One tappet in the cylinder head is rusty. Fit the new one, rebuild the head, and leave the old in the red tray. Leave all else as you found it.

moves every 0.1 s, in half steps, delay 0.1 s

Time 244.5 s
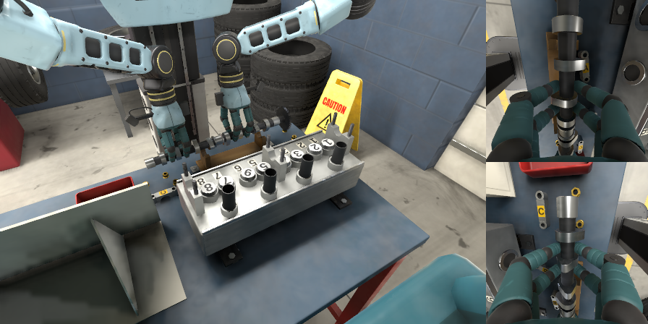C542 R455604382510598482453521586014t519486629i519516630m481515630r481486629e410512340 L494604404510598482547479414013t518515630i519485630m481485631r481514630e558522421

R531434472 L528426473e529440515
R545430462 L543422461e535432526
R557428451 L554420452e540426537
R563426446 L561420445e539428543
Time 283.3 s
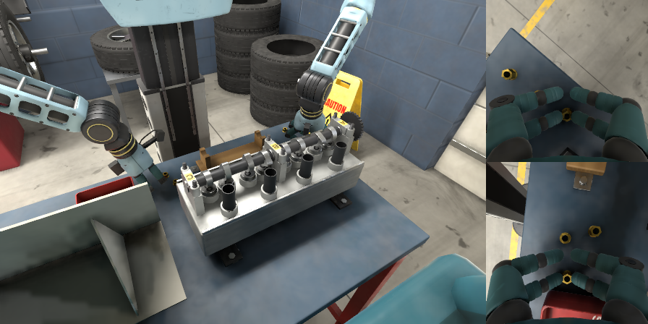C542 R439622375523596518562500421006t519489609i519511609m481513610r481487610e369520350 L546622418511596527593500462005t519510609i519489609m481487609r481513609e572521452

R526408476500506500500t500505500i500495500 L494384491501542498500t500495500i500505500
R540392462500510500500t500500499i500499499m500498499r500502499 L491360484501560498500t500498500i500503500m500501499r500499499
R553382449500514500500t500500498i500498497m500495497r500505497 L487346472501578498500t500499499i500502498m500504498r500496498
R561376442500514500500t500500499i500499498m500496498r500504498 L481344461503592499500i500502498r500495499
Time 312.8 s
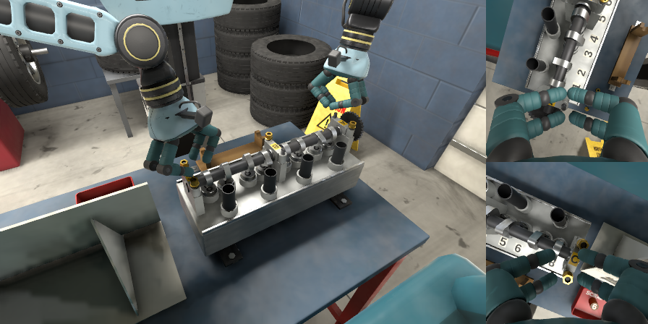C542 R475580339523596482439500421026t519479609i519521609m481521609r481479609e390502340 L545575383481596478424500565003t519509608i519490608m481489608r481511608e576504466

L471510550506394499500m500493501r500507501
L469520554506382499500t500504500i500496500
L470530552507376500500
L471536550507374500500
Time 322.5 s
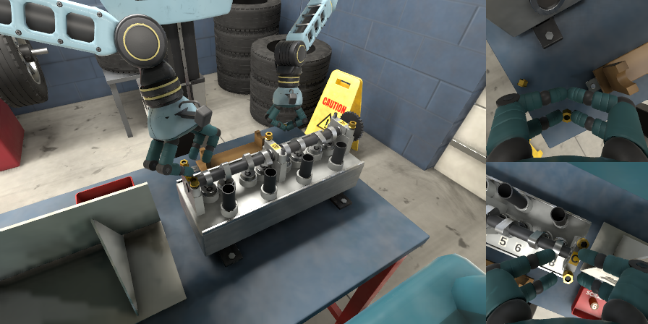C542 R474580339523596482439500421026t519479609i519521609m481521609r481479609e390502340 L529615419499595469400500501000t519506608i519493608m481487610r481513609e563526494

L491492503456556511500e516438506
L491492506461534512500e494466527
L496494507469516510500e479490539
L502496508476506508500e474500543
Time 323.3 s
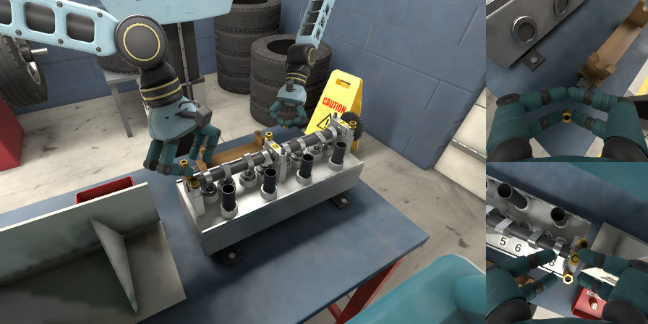C542 R474580339523596482439500421026t519479609i519521609m481521609r481479609e390502340 L527613420476578442407500537000t519506608i519493608m481487610r481513609e562516501

L499496504465500513500
L498494506447500522500e470524526
L500496507431500528500e473544511
L504500508422498530500e475566495
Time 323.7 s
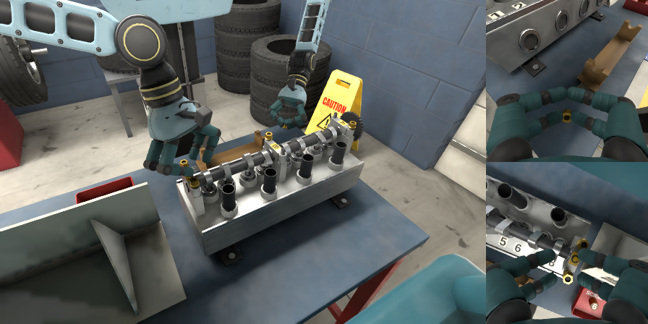C542 R474580339523596482439500421026t519479609i519521609m481521609r481479609e390502340 L527612420469561427407499538000t519506608i519493608m481487610r481513609e557518506

L506510506433498525500e476576486
L499520504453500516500e475572483
L496522502473502511500e482552483
L494516501487502505500e490532486
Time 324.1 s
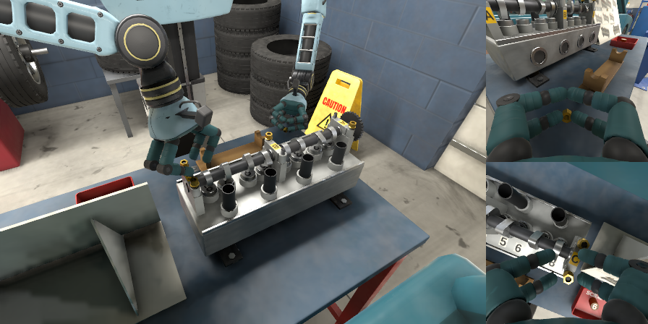C542 R475580339523596482439500421026t519479609i519521609m481521609r481479609e390502340 L528613420464528411407500537000t519506608i519493608m481487609r481513609e553529505

Le497516491
L497504501
hold
hold
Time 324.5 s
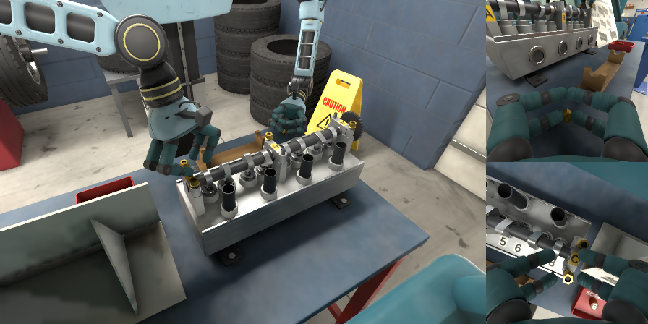C542 R474580339523596482439500421026t519479609i519521609m481521609r481479609e390502340 L528615420463524410407500538000t519506608i519493608m481487609r481513609e552533503

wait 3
L497502501
L497506501e504502493
L497508501e504506491
L499508502e507506490
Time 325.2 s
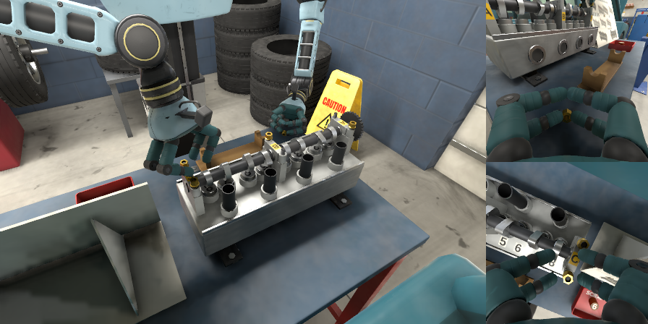C542 R474580339523596482439500421026t519479609i519521609m481521609r481479609e390502340 L528616420463524410407500538000t519506608i519493608m481487609r481513609e552533503

L499508502e506504492
Le506502492
hold
hold
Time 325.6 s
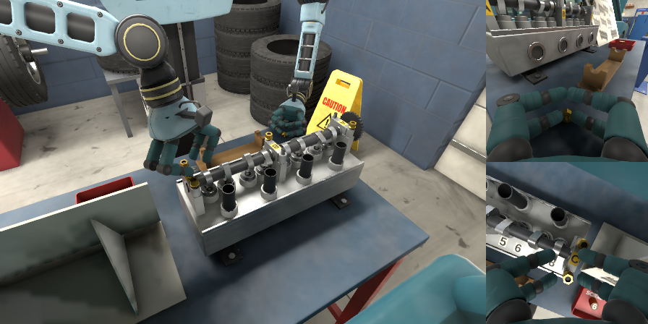C542 R474579339523596482439500421026t519479609i519521609m481521609r481479609e390502340 L528617420463524410407500538000t519506608i519493608m481487609r481513609e553534502

hold
L499500502
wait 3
Lt500501500i500500499m500502499r500498499
Lt500506500i500494500m500498499r500502499
Lt500512501i500488501m500493500r500507500
Lt500513501i500487501m500492500r500508500
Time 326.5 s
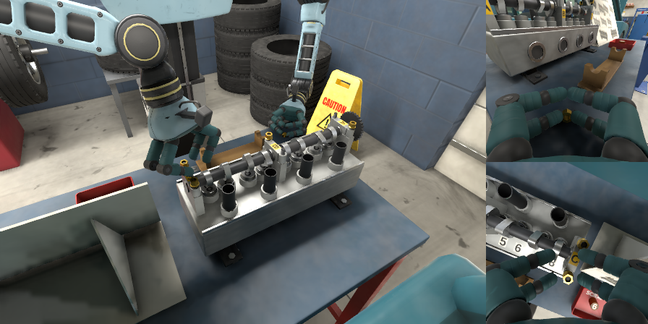C542 R474580339523596482439500421026t519479609i519521609m481521609r481479609e390502340 L528617420463524410407500538000t519508609i519492608m481487610r481513609e553534501

Lm500493500
Lt500504500m500497500
hold
hold
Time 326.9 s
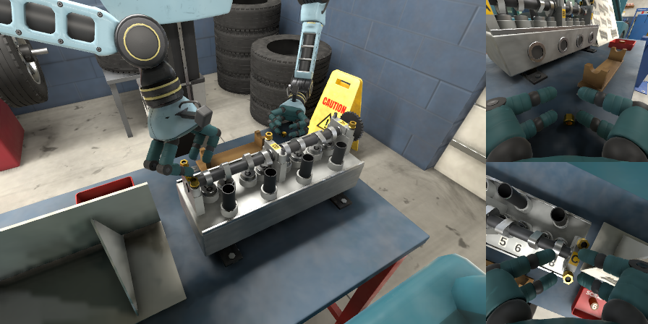C542 R474580339523596482439500421026t519479609i519521609m481521609r481479609e390502340 L528617420463524410407500538025t519521610i519480609m481479609r481521609e553534501

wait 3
Le490504508
hold
L499488502e489496517
L499472502501498498500e504478515
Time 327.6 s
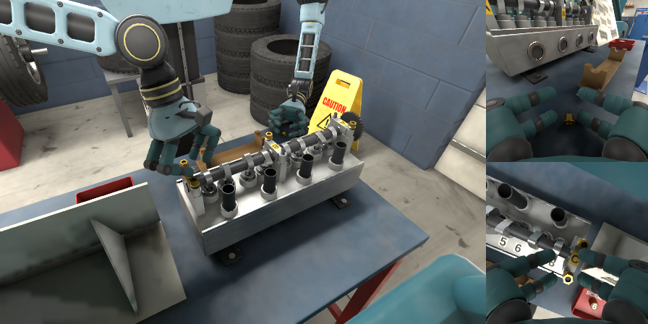C542 R474580339523596482439500421026t519479609i519521609m481521609r481479609e390502340 L528617420463524410407500538025t519521609i519479609m481479609r481521609e552534502

L501458498518498491500e529436515
L502452497547498481500
L499460494572498471500
L486472493587502467500
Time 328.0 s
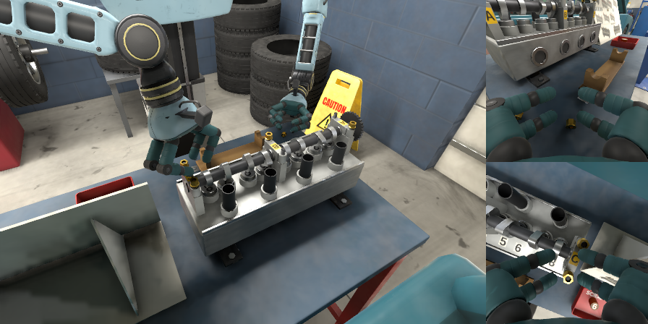C542 R474580339523596482439500421026t519479609i519521609m481521609r481479609e390502340 L529612420466534412407501536026t519521609i519479609m481479609r481521609e556526504

L476482496594502467500e449494557
L479486503598498469500e419562556
L498482506591478472500
L512482503578450478500
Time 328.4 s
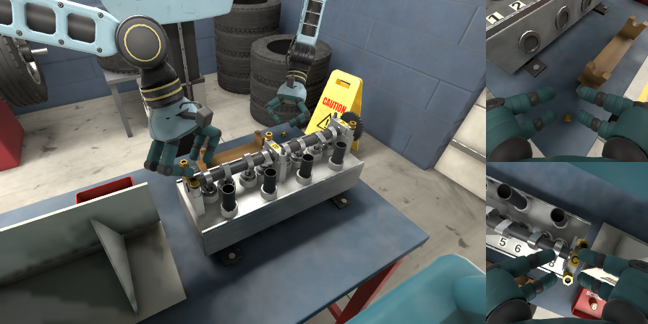C542 R475580339523596482439500421026t519479609i519521609m481521609r481479609e390502339 L526610419476577441407499537026t519521609i519479609m481479609r481521609e553520510

L519482501558424486500
L520482499541406494500
L517484500527398499500
L515484503521394502500e415584476
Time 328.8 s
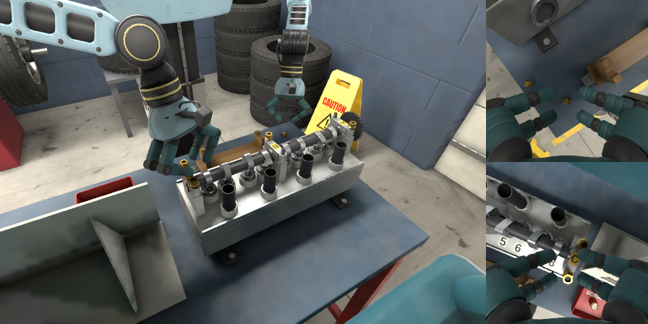C542 R475580339523596482439500421026t519479609i519521609m481521609r481479609e390502339 L529608420498595470400499504026t519521609i519479609m481479609r481521609e540537511

L513488502515402503500e437568472
L513490502512416503500e465550469
L510494499508440503500e489530473
L506496499506466502500e498516482
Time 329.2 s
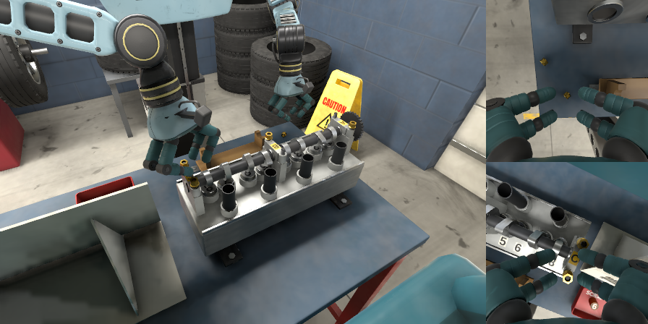C542 R474580339523596482439500421026t519479609i519521609m481521609r481479609e390502340 L532605421509598482413499451026t519521609i519479609m481479609r481521609e530548507

L502498501503484499500
hold
hold
hold
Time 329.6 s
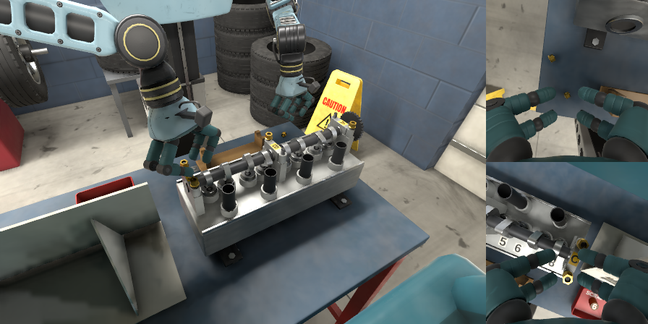C542 R474580339523596482439500421026t519479609i519521609m481521609r481479609e390502340 L533605421511598486421500438026t519521609i519479609m481479609r481521609e529550505

Le514498497
L498500499e555478494
Le599454485
Le624434473
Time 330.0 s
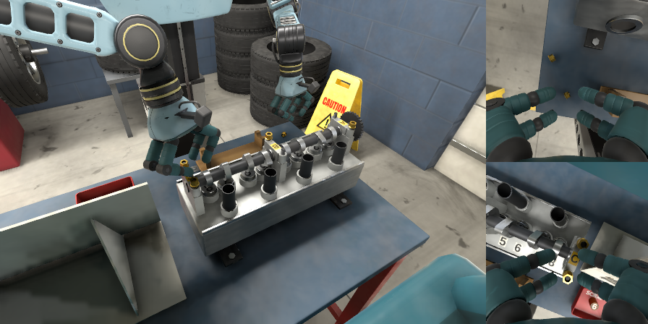C542 R474580339523596482439500421026t519479609i519521609m481521609r481479609e390502340 L533605421511598486421500438026t519521609i519479609m481479609r481521609e532549505

Le629422462
Le619420452
Le602422448
Le585428449
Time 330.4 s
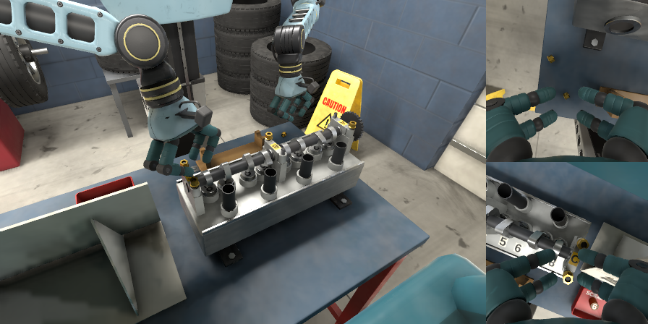C542 R475580339523596482439500421026t519479609i519521609m481521609r481479609e390502340 L532605421511598486421500438026t519521609i519479609m481479609r481521609e551539499

Le568434452
Le556442453
Le544450460
Le533460465
